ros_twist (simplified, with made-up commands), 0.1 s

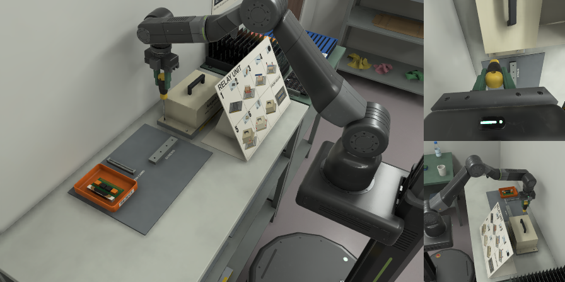R 734 20 194, -1 0 -100, -100 5 1, 31. Base. Camera 74 901 934, 34 -66 -68, -87 -50 5

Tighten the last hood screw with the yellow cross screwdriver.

twist: {linear: {x: 0.001, y: -0.005, z: 0.001}, angular: {x: -0.07, y: 0.00, z: -1.96}}
gripper: {position: 0.022}
cmd_vel: {linear: {x: 0.000, y: 0.000}, angular: {z: 0.00}}
